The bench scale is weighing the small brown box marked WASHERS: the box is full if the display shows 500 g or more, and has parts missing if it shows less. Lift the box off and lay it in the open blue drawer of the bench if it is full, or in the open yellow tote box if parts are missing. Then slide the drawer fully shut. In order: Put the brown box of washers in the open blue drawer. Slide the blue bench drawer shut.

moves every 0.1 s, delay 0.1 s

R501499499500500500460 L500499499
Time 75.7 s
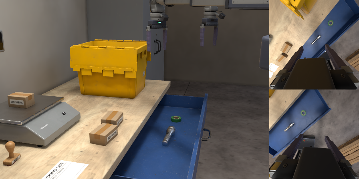C516 R604553655500600500588500548080e616490633 L529553614500600500588500548080e541490592

R501499495500499501460 L496499496501499501500
R501498489500497503460 L490499490502498502500
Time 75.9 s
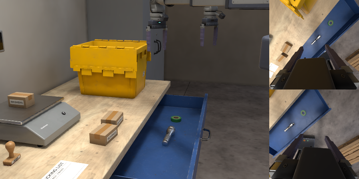C516 R604553655500600499588500548080e616490633 L529553614500600500588500548080e541490592

R501498481501494506500 L480498482503496504500
R501497473501491509460 L471498474504495505500
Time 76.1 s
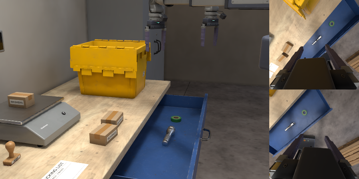C516 R604553653498600500587502550074e617490632 L527553612498600501587501550080e540490590

R502496465502489511460 L461497468506493507500
R502495460502487513460 L456496465507492508500
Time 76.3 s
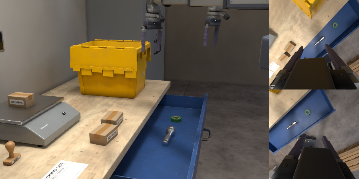C516 R604552649493600500584506554060e621490626 L522552609495600503585502552080e538490585

R502493457502487514500 L453495464507492509500
R502492457502487514500 L451494466506492509500
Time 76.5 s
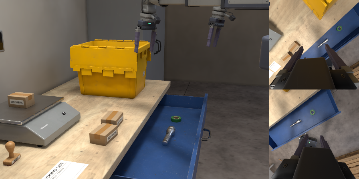C516 R604551639482598500576514564038e626490618 L510552600488599509581504558080e533490576

R502491457502486513500 L450494467506492509500
R502490456502486513500 L449493469507491509500
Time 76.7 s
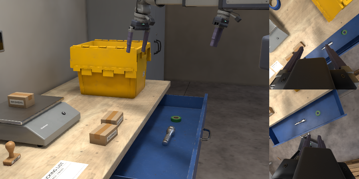C516 R605550630472596500568520570021e632490610 L500551593482598512578506563080e529490568

R502489455502486514500 L448492469507491509500
R502487455502486514500 L448491470507491509500
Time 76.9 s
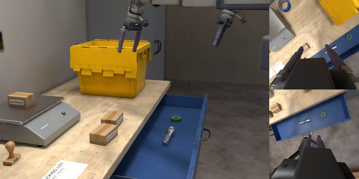C516 R605548622464593498559524577020e637490602 L490550587475596516573508568080e523490560

R502486455503486514500 L448490470507492509500
R503485455503487513500 L449489471507492509500
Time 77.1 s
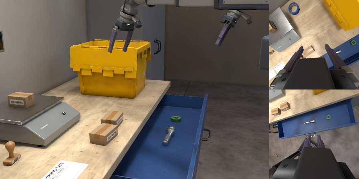C516 R605546612455589496548528583020e643490594 L479548581469593519568508573080e518490554

R503484455502487513500 L449488471506491509500
R503483454502486513500 L449487471506491509500
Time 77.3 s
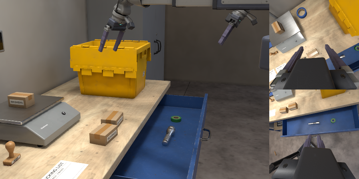C516 R605543603447585494538530587020e648490586 L469546576462590521564509577080e512490547

R503482454503486513500 L449487471506492509500
R503482454503486514500 L449486470507492509500
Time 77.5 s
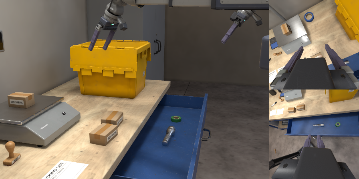C516 R606540594441580489526531591020e652490579 L458544570455587523558509581080e507490542

R503482457503487513500 L449486470507491509500
R503483461502489512500 L449485470507491509500
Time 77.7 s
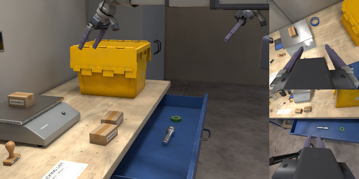C516 R606536585435574485514531594020e657490573 L447542564449583524553508584080e501490536

R503486468502491509500 L449485470506492509500
R503490477501493506500 L449484469506492508500
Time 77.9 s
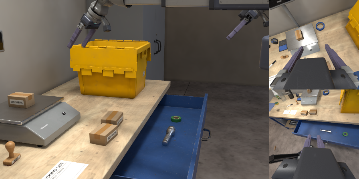C516 R607533577430569482505530595020e660490567 L437539558443578525547507588080e496490531

R502493487501496504500 L450484470507492508500
R501496495500498502500 L451483470507492509500
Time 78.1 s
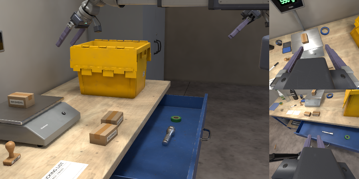C516 R607532573429567479500529596020e662490563 L426536552437574525542505591080e489490525

L454484472506492508500
L458485474505493508500
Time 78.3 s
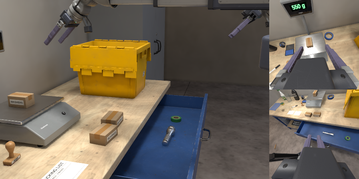C516 R607531572428566479499529596020e662489562 L416533546432569524537503593080e483489520

L466487479505494506500
L476490484504496505500
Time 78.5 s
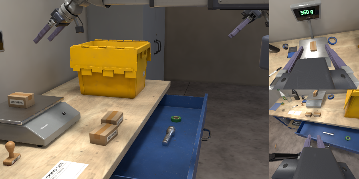C516 R607531573428566479499529596020e662490563 L408530541428565523532502595080e477490517

L487493490
L496496496500499502500
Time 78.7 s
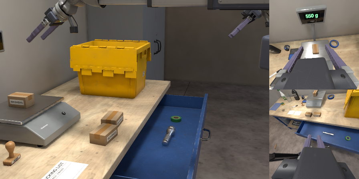C516 R607531573428566479499529596020e662490563 L403529538426563523530500595080e474490514

hold
hold
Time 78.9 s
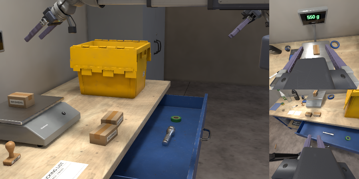C516 R607531573428566479499529596020e662490563 L403529537425562523529500596080e473490513

hold
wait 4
R502500500
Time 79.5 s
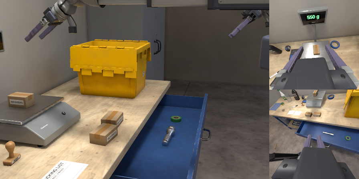C516 R607531573428566479499529596020e662490563 L403529537425562523529500596080e473490513

R502502500e501503500 L501501500e501503500
R501506500e501508500 L501506500e501508500
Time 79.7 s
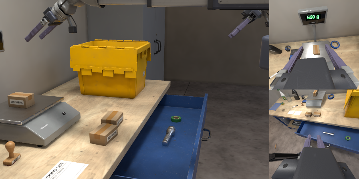C516 R607531573428566479499529596020e662490563 L403529537425562523529500596080e473490513

R501512500e500513500 L501511500e501513500
R501517500e500518500 L501516500e500518500
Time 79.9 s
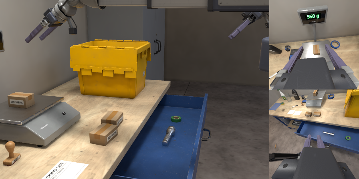C516 R607533573428566479499529596020e662491563 L403530537425562523529500596080e473491513

R501521500e499521500 L501520500e500521500
R501525500e498523500 L501525500e499523500
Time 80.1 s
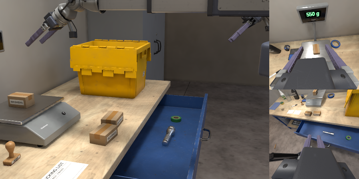C516 R607537573428566479499529596020e662494563 L403534537425562523529500596080e473494513

R500529500e497524500 L501529500e497524501
R500529500e498524500 L501528500e498524501
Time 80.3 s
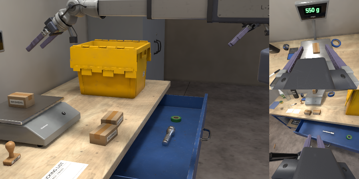C516 R607542572428567479499529596020e662499563 L403539537425562523529500596080e473499513

R501528501e499524500 L501527500e499524500
R502526501e500524500 L501525500501500502500e500524500
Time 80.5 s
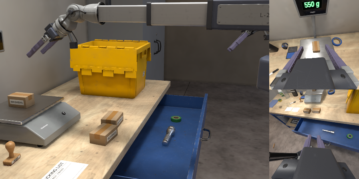C516 R607546572429567479499529596020e662504563 L403544537426563522529500596080e473504513

R501526500e500523500 L501525501e499523500
R501526500e499524500 L501526500e499524500
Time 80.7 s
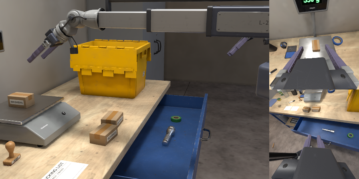C516 R607552573429567479499529596020e662509563 L403550537426563523529500596080e473509513

R501526500e499524500 L501526500e499524500
R501526500e500524500 L501525500e500524500
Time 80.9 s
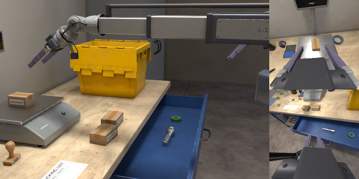C516 R607557573429567479499529596020e662514563 L403555537426563523529500596080e473514513

R501526500e500524500 L501525500e500524500
R501526500e500524500 L501525500e499524500
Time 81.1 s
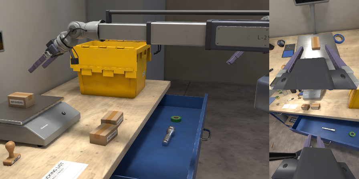C516 R607562573429567479499529596020e662519563 L403560537426563523529500596080e473519513

R501527500e499524500 L501527500e499524501
R501527500e499524500 L500526500e499524501
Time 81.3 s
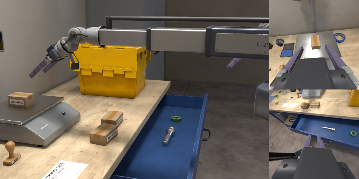C516 R607567573429567479499529596020e662524563 L403565537426563523529500596080e473524513

R501526500e500524500 L500525501e499524500
R501526500e500524500 L501525500e500524500
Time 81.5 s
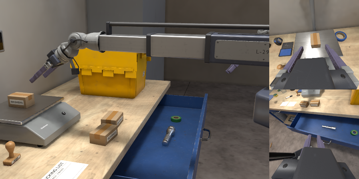C516 R607573573429568479499529596020e662529563 L403570537426563523529500596080e472529513

R501526500e500524500 L501525500e500524500
R501527500e499524500 L501526500e499524500
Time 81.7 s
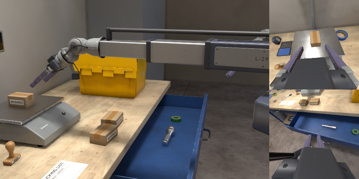C516 R607577573429567479499529596020e662534563 L403575537426563523529500596080e473534513

R500527500e499524500 L501526500e499524500
R500526500e499524500 L501526500e500524500
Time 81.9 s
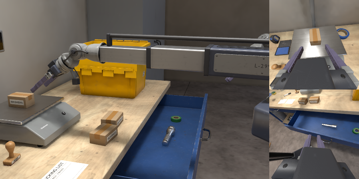C516 R607583573429568479499529596020e662539563 L403580537426563523529500596080e473539513

R501525500e500523500 L501525500e500523500
R501523500e501524501 L501522500e501524500
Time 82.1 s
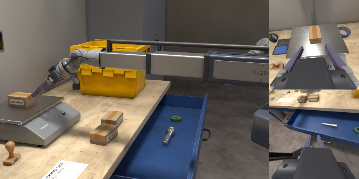C516 R607587573429567479499529596020e662544563 L403585537426563523529500596080e473544513

R501519500e502523501 L501518500e503523499
R501513500e502516501 L501512500e502516500
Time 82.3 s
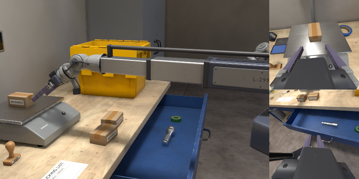C516 R607592573429567479499529596020e662549563 L403589537425562523529500596080e473549513

R501506500e501508501 L501506500e500508500
hold
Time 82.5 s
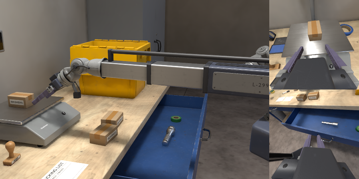C516 R607595573428566479499529596020e662553563 L403592537425562523529500596080e473553513

hold
hold
L494501504500500499500
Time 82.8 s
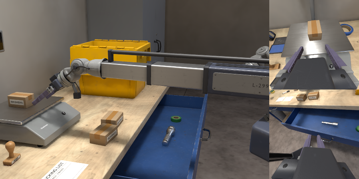C516 R607595573428566479499529596020e662553563 L403592537425562523529500596080e473553513

L486503508499500498500
L475506513499501496500
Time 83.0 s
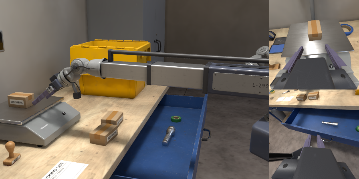C516 R607595573428566479499529596020e662553563 L403592538425562523529500596080e473553514

L468508514499501495500
L463508514498500495500
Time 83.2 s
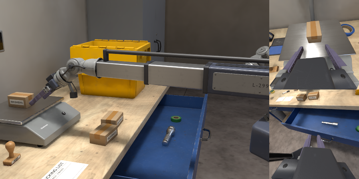C516 R607595573428566479499529596020e662553563 L398594540427564523530500596080e467553516

L463508512498500495500
L469505510499500496500
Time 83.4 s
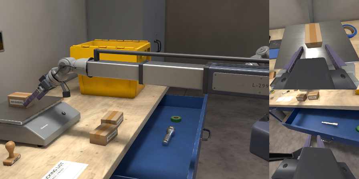C516 R607595573428566479499529596020e662553563 L390596543429567522530500595080e458553519

L474503508499500497460
L480501507500500498460
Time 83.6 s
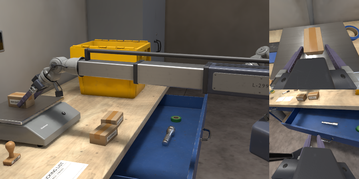C516 R607595573428566479499529596020e662553563 L383597545431570521530500595080e449553522

L484500505500500499460
L491499502500500500460
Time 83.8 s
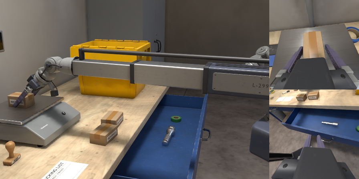C516 R607595573428566479499529596020e662553563 L380598546432571521530500595080e444553524

L497498501500500500460
L500498500500500500460
